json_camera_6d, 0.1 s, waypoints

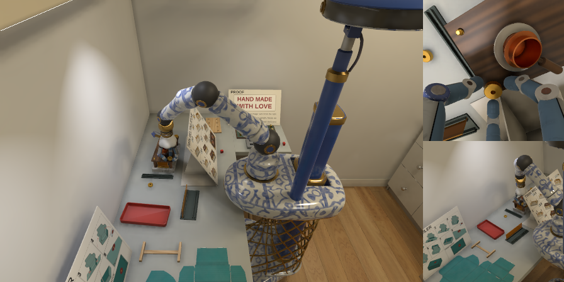R -220 85 1323, -1 79 62, 87 -30 40, 33, tips 0 -24 147, 21 13 147, -22 12 147. Base. Camera 993, 1 -78 -62
{"arm": {"position": [-0.220, 0.085, 1.323], "rotation": [-0.499, -0.539, 0.678, 0.866, -0.300, 0.399], "gripper": 0.033, "thumb": [0.000, -0.024, 0.147], "index": [0.021, 0.013, 0.147], "middle": [-0.022, 0.012, 0.147]}, "base": [0.000, 0.000, 0.000]}

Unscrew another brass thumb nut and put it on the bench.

{"arm": {"position": [-0.219, 0.086, 1.324], "rotation": [-0.311, -0.590, 0.745, 0.950, -0.183, 0.251], "gripper": 0.021, "thumb": [0.000, -0.019, 0.147], "index": [0.014, 0.008, 0.147], "middle": [-0.016, 0.009, 0.147]}, "base": [0.000, 0.000, 0.000]}
